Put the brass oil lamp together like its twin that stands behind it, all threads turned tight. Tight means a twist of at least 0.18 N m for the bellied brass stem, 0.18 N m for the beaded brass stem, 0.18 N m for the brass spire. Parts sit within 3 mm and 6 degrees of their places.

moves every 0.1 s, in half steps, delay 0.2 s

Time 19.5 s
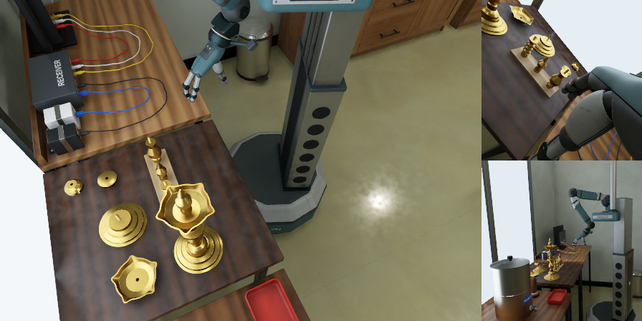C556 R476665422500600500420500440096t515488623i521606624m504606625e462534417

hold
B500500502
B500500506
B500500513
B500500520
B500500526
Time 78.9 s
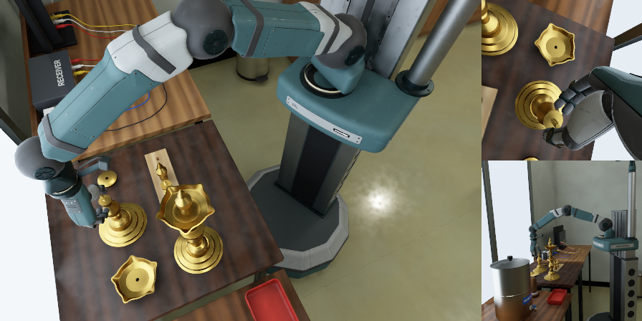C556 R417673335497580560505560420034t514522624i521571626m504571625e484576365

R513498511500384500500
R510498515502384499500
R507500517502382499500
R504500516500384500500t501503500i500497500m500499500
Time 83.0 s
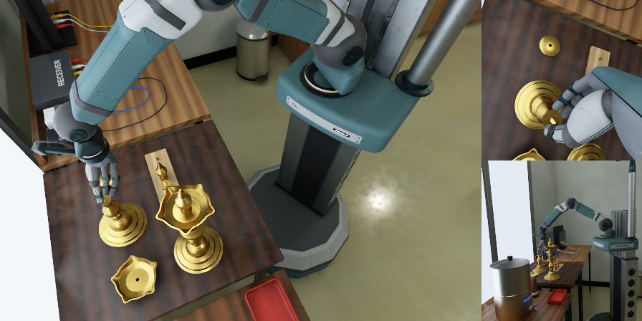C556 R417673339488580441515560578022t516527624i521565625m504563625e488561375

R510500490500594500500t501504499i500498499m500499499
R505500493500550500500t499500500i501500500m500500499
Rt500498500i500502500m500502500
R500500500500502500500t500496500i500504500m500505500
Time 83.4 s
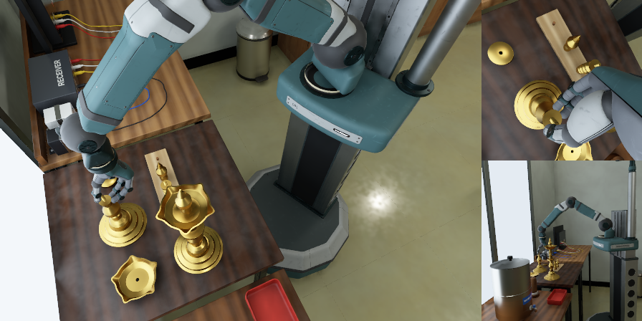C556 R418673338452580463563560549023t516527624i521565625m504563625e490559371

Rt500496500i500504500
Ri500503500
Rt500499500i500502500m500503500
R496500505500474500500m500503501
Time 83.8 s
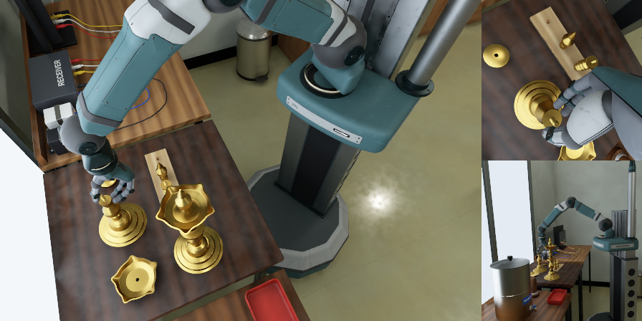C556 R418673338451580465565560547031t516523624i521569625m504568624e491559371

R490500508500430500500
R487500510500398500500
R484500509500386500500
R484500504500382500500
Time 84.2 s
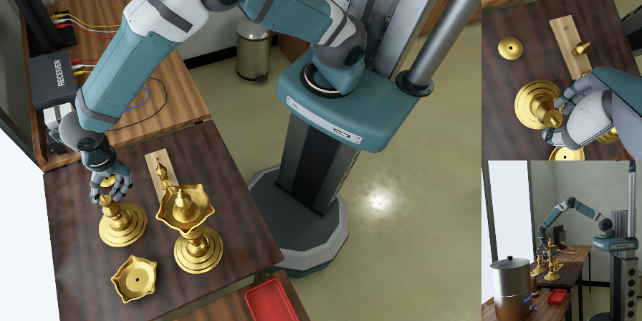C556 R418673338465580451546560565034t516522624i521571625m504571625e490560372

R483500498500382500500
R482500496500384500500i500501500
R483500494498384501500
R487500489498382501500
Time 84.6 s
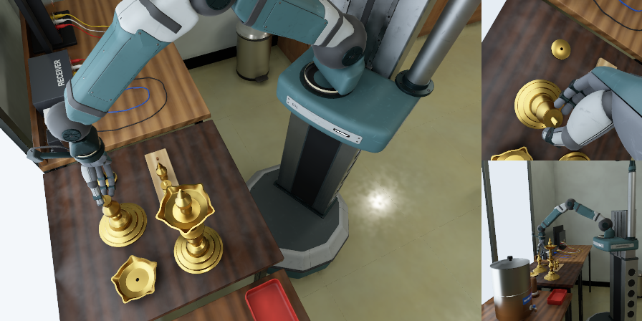C556 R416673339514580442482560578034t516522624i521571625m504571625e486563375

R490500487500382500500
R494500485500382500500
R496500484498384501500
R499500482498384501500
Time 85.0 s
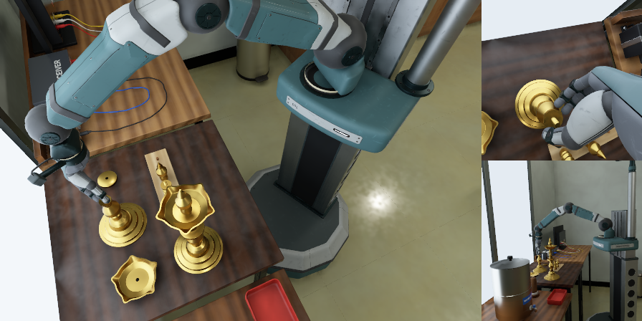C556 R415673338554580472430561538034t516522624i522572625m504571625e482570374

R502500483500382500500
R505500484500382500500
R510500485500384500500
R512500489500384500500
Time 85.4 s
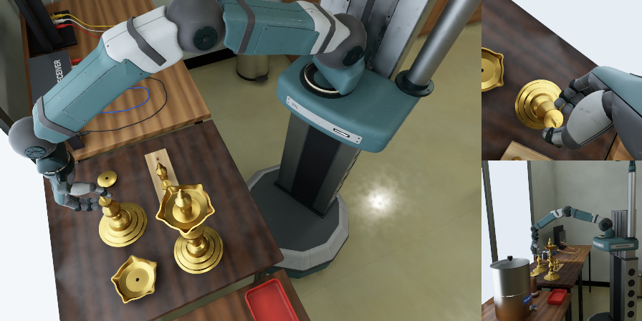C556 R415673336557580521426561472034t516522624i522572625m504571625e480578370

R516500491500384500500
R515500494500384500500
R517500497500384500500
R519500501500384500500
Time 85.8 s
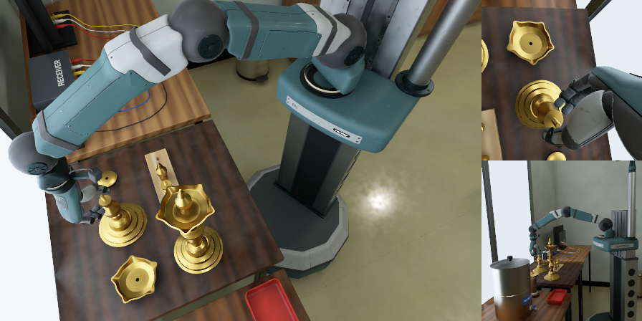C556 R416673335522580556472560425034t516522624i522572625m504571625e482579366

R516498505500382500500
R516498507500382500500
R513500511500384500500
R510500515502384499500
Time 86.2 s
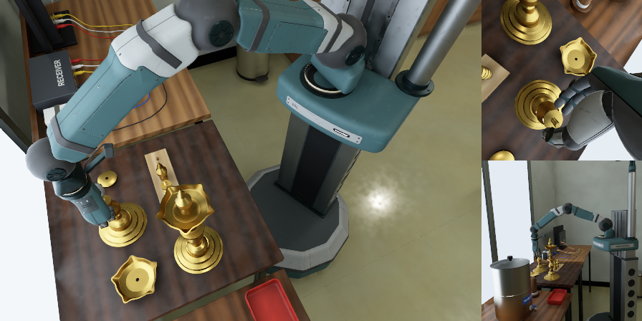C556 R418673335472580553537560429034t516522624i522572625m504571625e486572364

R507500517502384499500
R504500516500384500500t500502500i500499500m500499500
R503500517500384500500t500506499i499497500m500498499
R501500513502408499500t500505500i500496500m500495500
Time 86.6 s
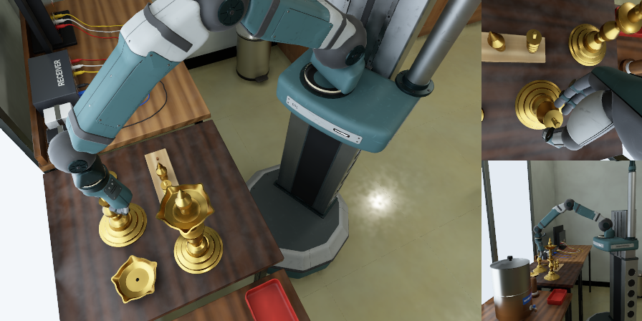C556 R419673337441580514578560481034t516522624i522572625m504571625e490564366

R498498505500452500500i500496500m500495500
R498500501t499498500i500496500m500496500
Ri500496500m500495500
Ri500501500m500495500
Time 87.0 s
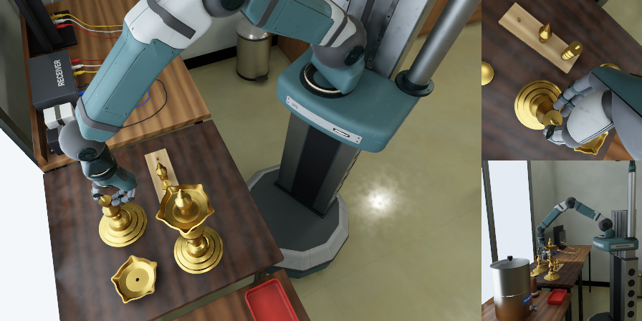C556 R419673338442580483576560523026t516526624i521567625m504566625e491560369

Ri500501500m499500500
Rt500504499i500498499m500500499
Rt501507499i500495499m500499499
R500500496500526500500
R501500490500570500500t500506499m500498499
R500500484500604500500i499496499m500497499
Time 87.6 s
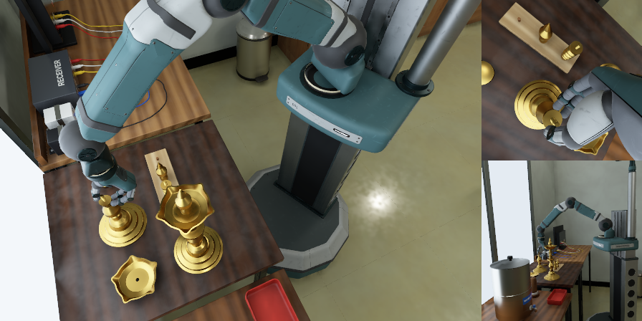C556 R419673338442580483576560523024t515526624i521566625m504564625e491560369

R497500481500616500500
R493500483500616500500t502505499
R490500485500616500500
R486502487500616500500
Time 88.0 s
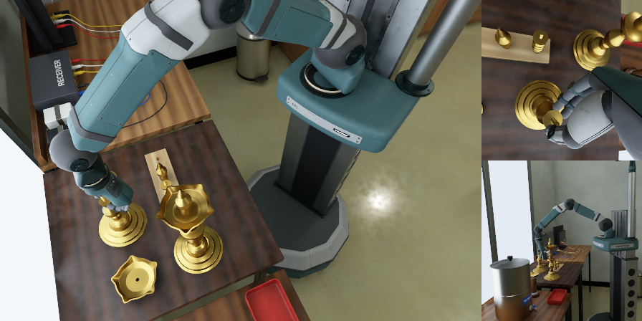C556 R419673336444580521575560472022t514527624i521565625m504563625e490564366

R485502490500616500500
R484500495499618503500
R483500498499618503500
R483500503500616500500
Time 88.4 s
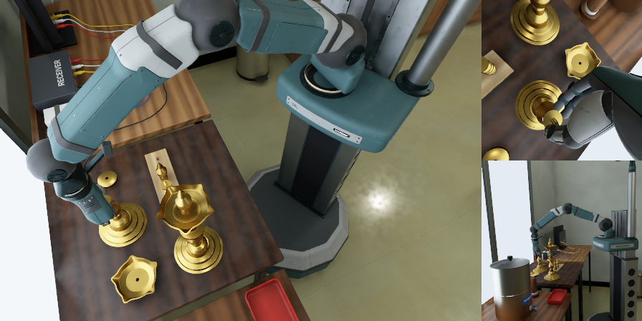C556 R417673335479580556530560426022t515527624i521565625m504563625e485573364

R483500507500616500500
R484502509500616500500
R488500511500616500500t501507499i500495499
R490500515500618500500t500505499i500496499
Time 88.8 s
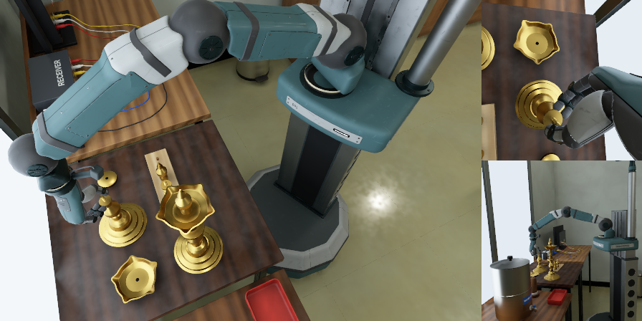C556 R416673335528580554464561429022t515527624i521565625m504563625e482579366

R494500517500616500500
R498500517500616500500
R501500518500616500500t501506499
R505500518500618500500t502507498i500496499
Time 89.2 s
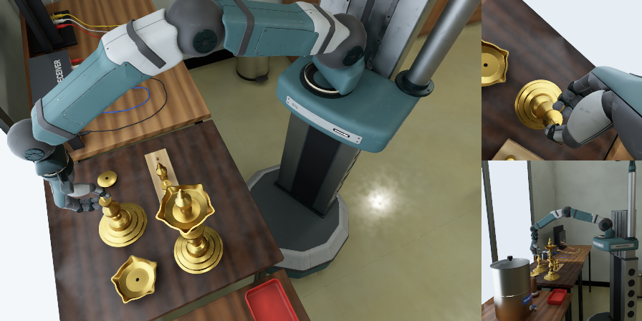C556 R415673336559580515423561481022t515527624i521565625m504563625e480578370

R509500516500616500500t502508498i500495499
R512500514500616500500t501507499
R513500511500616500500t501505499i499496499
R516500507500618500500
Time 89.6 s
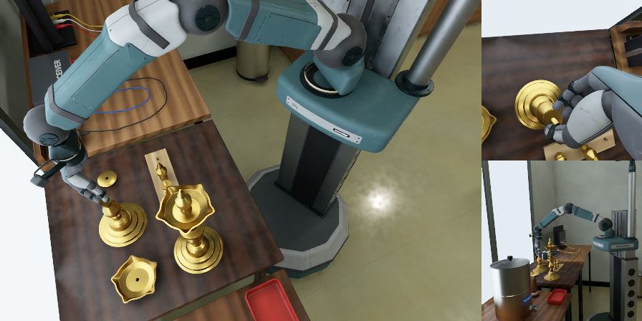C556 R415673338550580466434560545022t515528623i522565625m504563625e482570374

R518500504499616498500
R519500501501616497500
R519502497501616497500t501507499
R517500493500616500500t501508499i500495499
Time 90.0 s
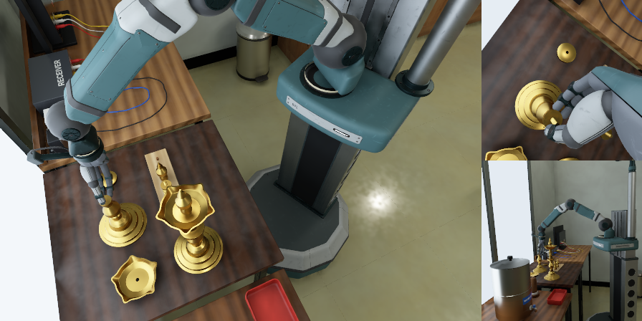C556 R416673339507580440490560579022t515527624i521565625m504563625e487562375

R515500490500616500500t501507499
R511500491500594500500t500503499i500498500m500499500
R506502494500550500500t500500499i499500500m500499500
R501502497500516500500t500498500i499502500m500502500
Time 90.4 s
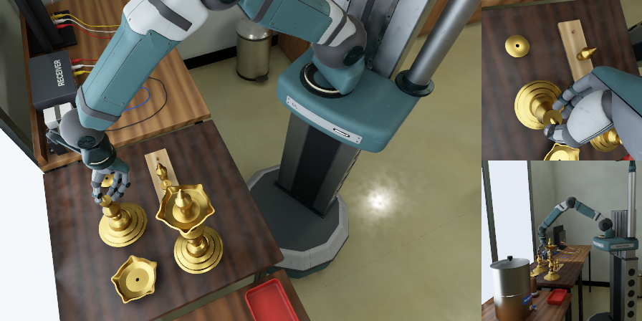C556 R418673339460580455552560560022t515527624i522565625m504563625e490559372

Rt500496500i500505500m500505500
Rt500497500i500504500
R500500500500500500500t500498500
Ri500501500m500504500
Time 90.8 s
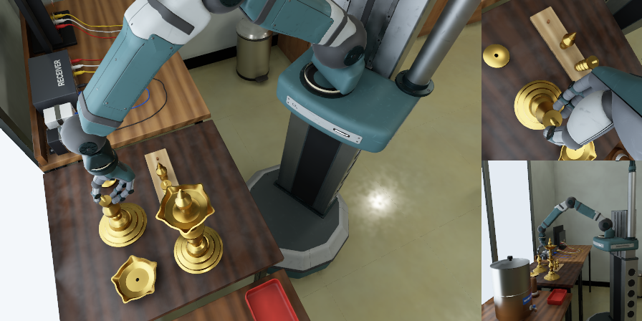C556 R418673338451580465565560547027t515525624i521567625m504565625e490560371

R497498504500474500500i500501500
R490498508500430500500i500502500
R485500510500396500500
R484500509500386500500
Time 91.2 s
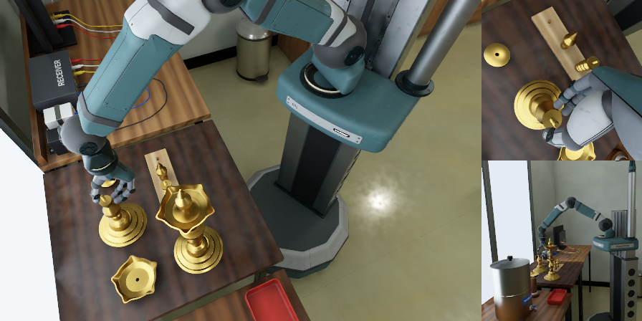C556 R418673338454580462562560551033t515522624i521570625m504570625e490560371

R484500504500384500500
R483500498500382500500
R484500495500382500500
R484500493500384500500
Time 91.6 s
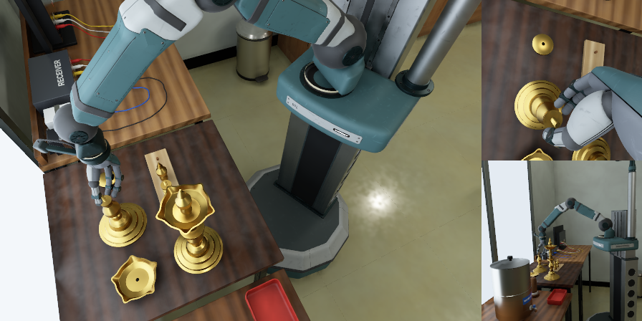C556 R417673339494580440508560580034t515522624i521571625m504571625e487562374

R487500489500384500500
R489500488498382501500
R492500486498382501500
R496500484500384500500
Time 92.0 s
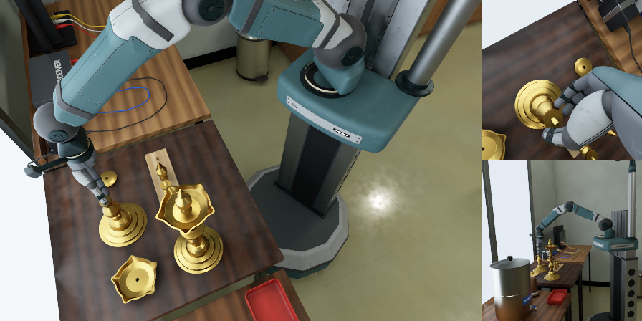C556 R415673338542580456446560558034t515522624i521571625m504571625e483569374

R499500482500384500500
R502500483500384500500
R506500483498382501500
R510500485500382500500
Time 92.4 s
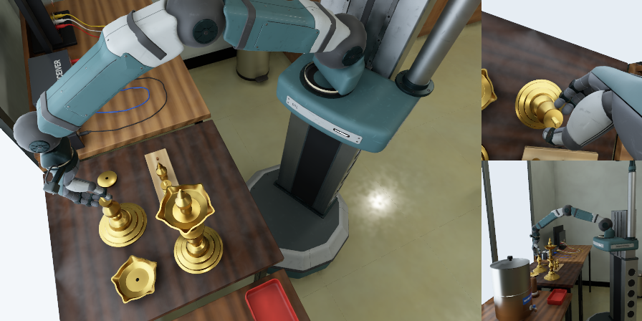C556 R415673337561580502421561497034t515522624i521571625m504571625e480576371

R512500489500384500500
R516500491500384500500
R517500493500384500500
R517500497500384500500
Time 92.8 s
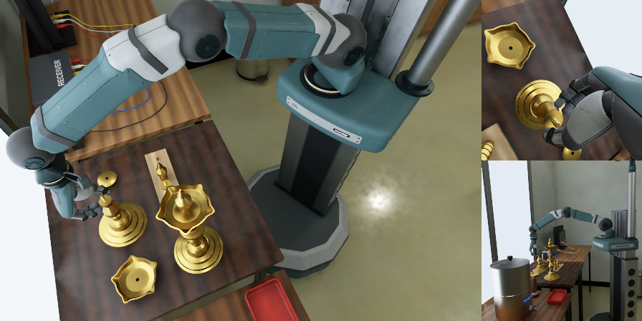C556 R416673335538580547450560438034t515522624i521571625m504571625e481579367

R517500502500382500500
R516500505500382500500
R516498507500382500500
R513498511500384500500
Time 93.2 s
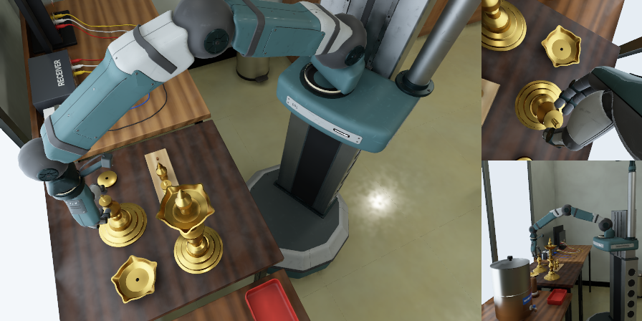C556 R417673335490580559513560421034t515522624i521571625m504571625e485574364

R510500515502384499500
R507500517502384499500
R504500516500384500500t500502500i500499500
R503500517500384500500t501506500i500497500m500499500
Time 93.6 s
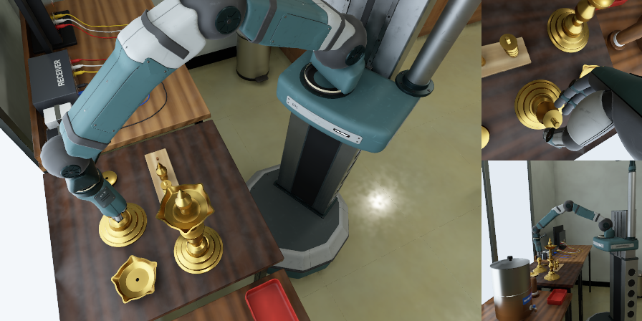C556 R419673336449580532568560458034t515522624i521571625m504571625e489566365

R501500513502408499500t500504500i500496500m500496500
R498498505500452500500t500504500i500496500
Rt500498500i500496500m500496500
R500500500i500496500m500496500
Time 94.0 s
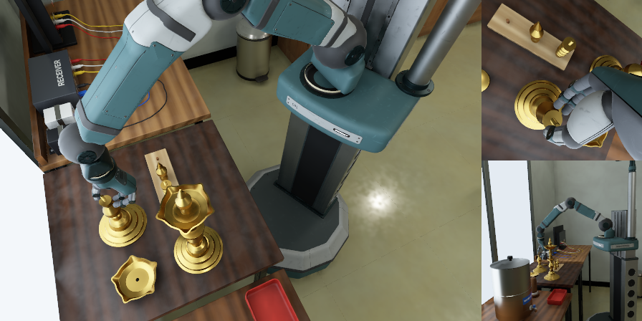C556 R419673338441580486578560518029t515526624i521569625m504570625e491561369

Ri500501500m500496500
Rm500496500
Rm500496500
Rt500501500i500499500m501500500
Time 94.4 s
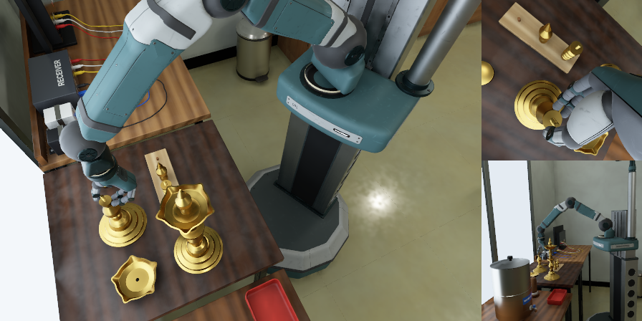C556 R419673338442580483576560523026t515524624i521566625m504564625e491560369

Rt500505499i500496499m500499499
Rt500507499i500495499
R500500496500526500500t500505499
R500500488500570500500t500505499m500498499
R500500484500604500500i499496499
R497502481500614500500t501505499m500497499
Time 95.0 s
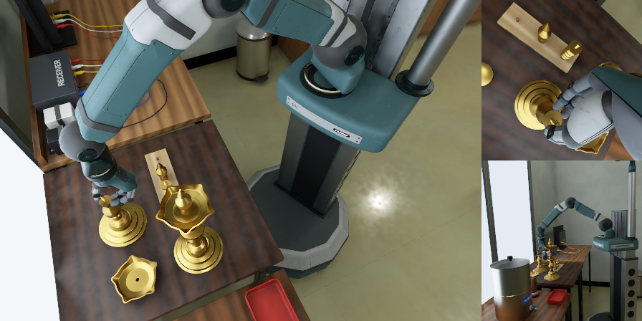C556 R419673338441580487578560518023t515527624i521565625m504563625e491561369

R493502483500616500500
R490500485500616500500t502506499i500496499
R487500489500616500500t502507499
R484500493501618502500t502508498
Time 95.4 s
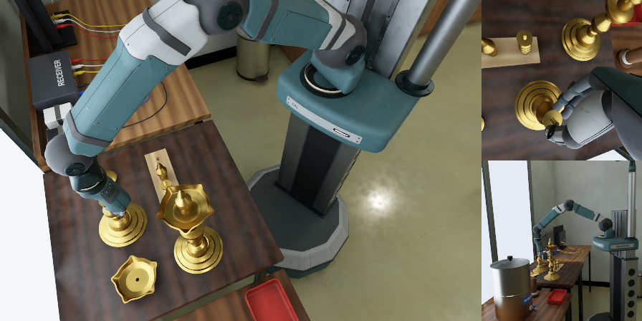C556 R418673336450580532568560457022t515527624i521564625m504563624e489566365

R484500495499618503500i499495499
R483502498499618503500m501496499
R483502503500616500500
R482500505500616500500
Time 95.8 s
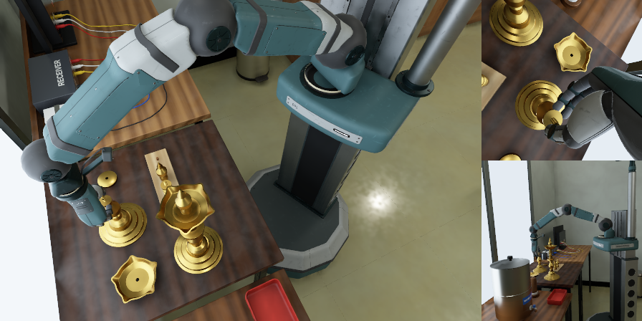C556 R417673335491580560513560421022t515527624i521565625m504563625e484575364

R484500509500616500500
R489500513500618500500
R490500515500618500500
R495500516500616500500
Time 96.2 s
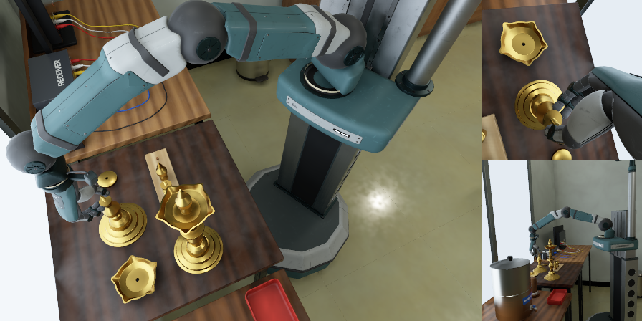C556 R415673335538580547450561438022t515527624i521564625m504563625e481580367

R498500517500616500500
R503500517500616500500
R505500518500616500500
R509500516500616500500
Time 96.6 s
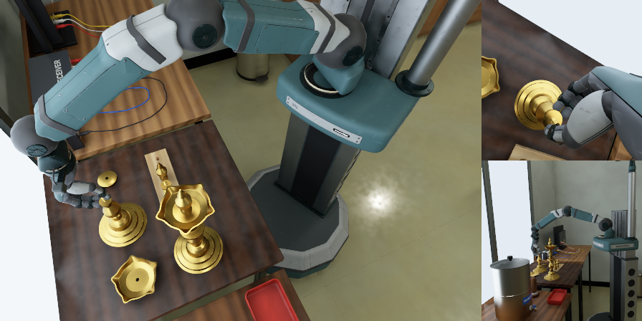C556 R414673337560580502420560497022t515527624i521564625m504563625e480576371

R512500514499618498500
R515500510501616497500
R517500506501616497500
R518500504500616500500
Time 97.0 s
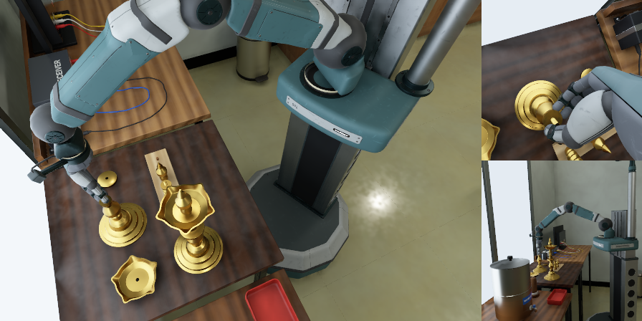C556 R415673338541580456445560558022t515527624i521564625m504563625e483568375

R519500501500616500500
R519500497499616498500
R517500493501616497500
R515500490499618498500
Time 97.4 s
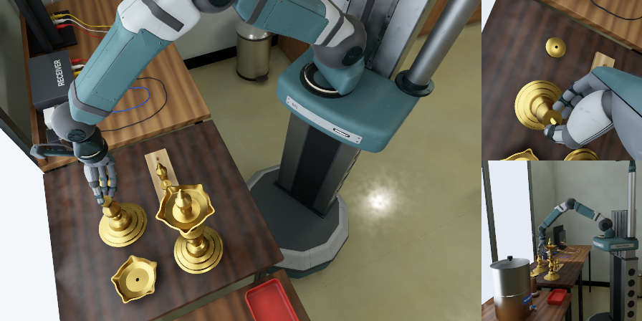C556 R417673339494580440507560579022t515527624i521564625m504563625e488561375

R510500490500592500500t500504499i500498499m500498499
R505500493500550500500t501500500i500500501m500501500
Rt500498500i500502500m500502500
Rt500496500i500504500m500505500
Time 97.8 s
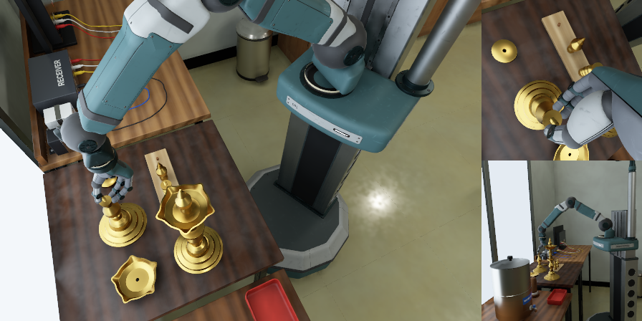C556 R418673338454580461561560551022t515527624i521564625m504563625e490560371

R500502500500500500500m500504500
hold
Rt500501500i500502500m500504500
R497498504500474500500t500500501i500502500
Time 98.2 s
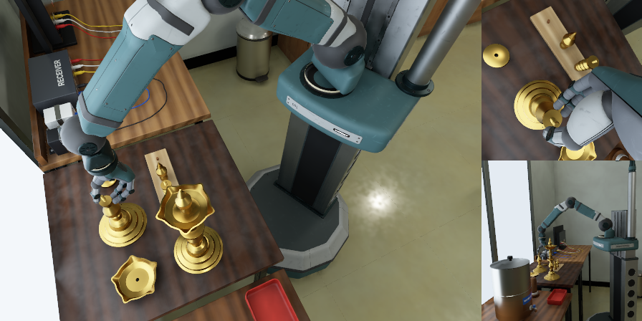C556 R418673338451580465565560547029t515523624i521568625m504567625e490560371

R490498508500430500500
R485500510500396500500
R483500507500386500500i500501500
R484500504500384500500
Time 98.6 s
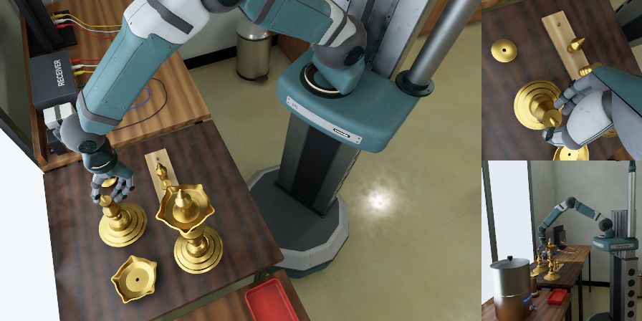C556 R418673338461580455553560560033t515523624i521570625m504571625e490560372

R484500500500382500500
R484500495498382501500
R484500493498382501500
R487500489500384500500
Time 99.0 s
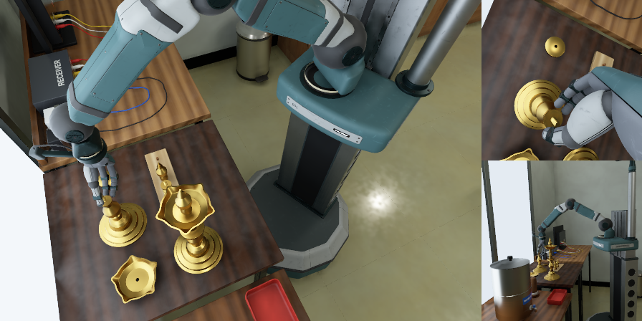C556 R416673339508580440491560579034t515523625i521571625m504571625e486563375

R489500488500384500500
R491500484498382501500
R495500482498382501500
R499500482500384500500
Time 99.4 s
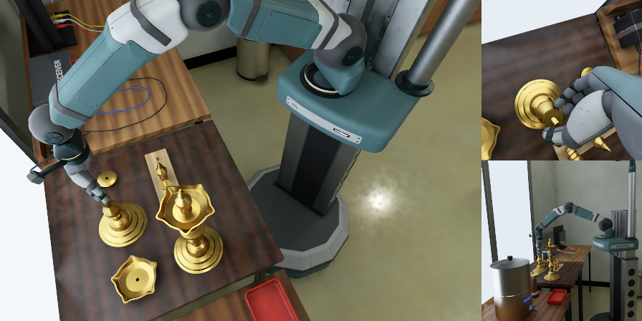C556 R415673338550580466435561545034t515523625i521571625m504571625e482571374

R503500485500384500500
R506500485500382500500
R510500485500384500500
R513500486500384500500
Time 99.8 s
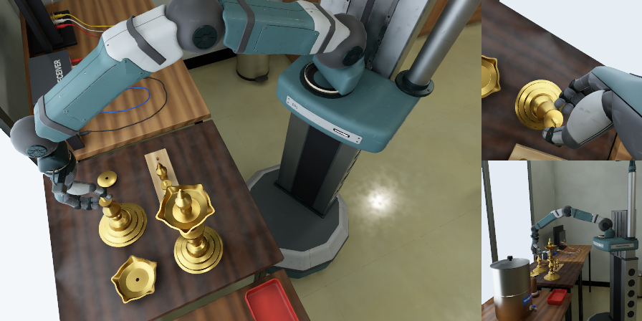C556 R415673336559580515423561480034t515523625i521571625m504571625e480578370

R515500490500382500500
R515500494500382500500
R518500499500384500500
R517498502500384500500
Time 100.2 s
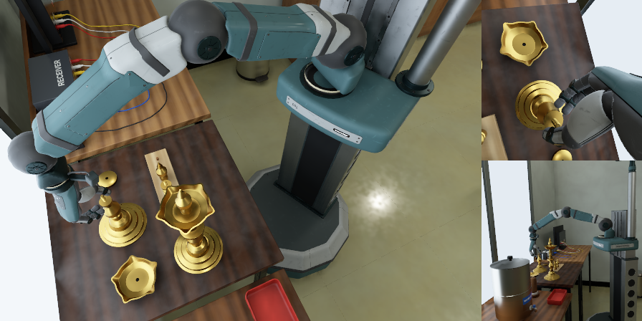C556 R416673335527580554464560429034t515523625i521571625m504571625e482579366

R516500505500384500500
R516500507500382500500
R515500510500382500500
R512498514500384500500
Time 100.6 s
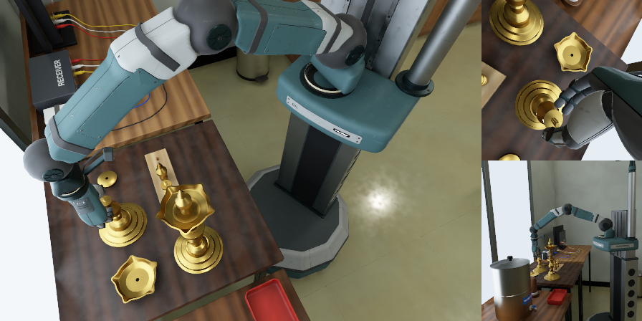C556 R418673335478580556529560426034t515523625i521571625m504571625e486572364

R507498517502384499500
R503500517502384499500t500503499i500499500
R501500518500384500500t500507499i500497500m500499500
R501500513500408500500t500505500i500496500m500496500
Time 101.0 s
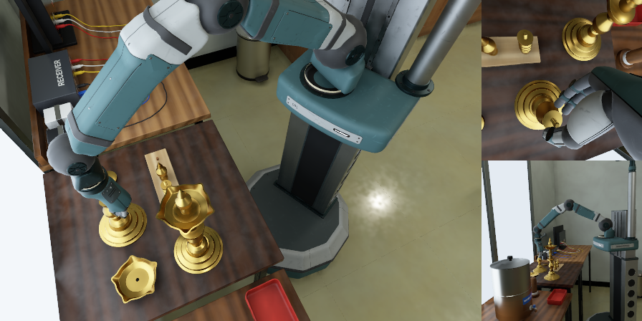C556 R419673336443580520575560473034t515523625i521571625m504571625e490564366

R498500505500452500500t500500501i500496500
Rt500497500i500496500m500496500
Ri500496500m500496500
Ri500501500m500496500
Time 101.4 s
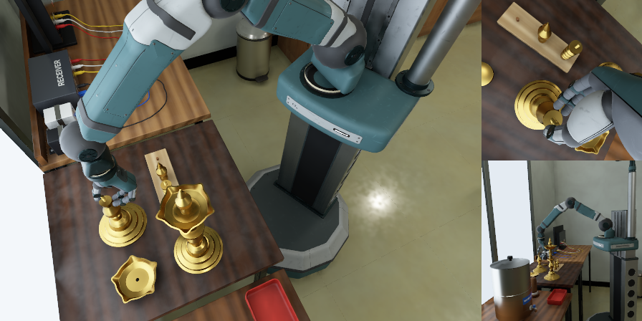C556 R419673338442580483576560522027t515526625i521567625m504568625e491561369

R500498500m500496500
Rm500496500
R500500500t500502500i500499500m500501500
Rt500506499i500496499m500499499
Rt500507499i500495499
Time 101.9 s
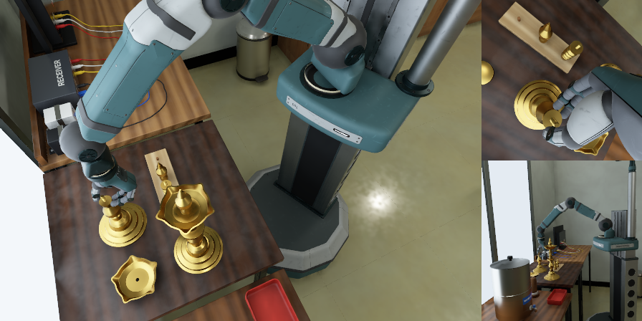C556 R419673337442580483576560523026t515524624i521567625m504563625e491560369

Rt500507499i500495499m500498499
hold
R501500497500526500500m500498499
R501500490500572500500m500497500
R500500484500606500500t501506499
R497500481500616500500
